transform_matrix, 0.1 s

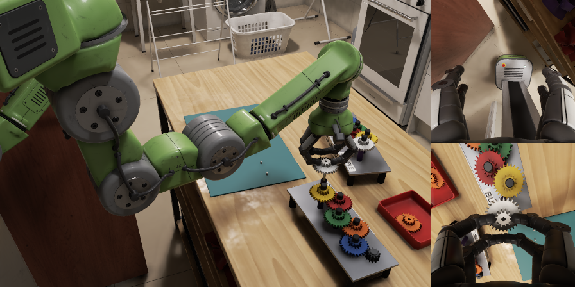R 480 -471 140, 0 0 -100, -44 90 0, 21, tips 19 -17 130, 18 19 130, -18 6 130, -18 -5 129. L 363 138 106, 0 0 -100, 0 -100 0, 126, tips 18 74 147, 18 -74 147, -18 -74 147, -18 74 147. Base. Camera -285 -589 762, 70 37 -61, 44 -90 -4
right matrix: -0.896 -0.443 -0.001 0.480 -0.443 0.896 0.001 -0.471 0.000 0.001 -1.000 0.140; gripper: 0.021; thumb: 0.019 -0.017 0.130; index: 0.018 0.019 0.130; middle: -0.018 0.006 0.130; ring: -0.018 -0.005 0.129
left matrix: 1.000 0.000 -0.002 0.363 0.000 -1.000 0.001 0.138 -0.002 -0.001 -1.000 0.106; gripper: 0.126; thumb: 0.018 0.074 0.147; index: 0.018 -0.074 0.147; middle: -0.018 -0.074 0.147; ring: -0.018 0.074 0.147
base: 0.000 0.000 0.000

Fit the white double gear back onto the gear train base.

right matrix: -0.890 -0.455 -0.002 0.476 -0.455 0.890 0.002 -0.473 0.000 0.003 -1.000 0.138; gripper: 0.006; thumb: 0.019 -0.010 0.126; index: 0.018 0.007 0.124; middle: -0.018 -0.005 0.123; ring: -0.018 0.005 0.123
left matrix: 1.000 0.000 -0.001 0.363 0.000 -1.000 0.000 0.138 -0.001 0.000 -1.000 0.106
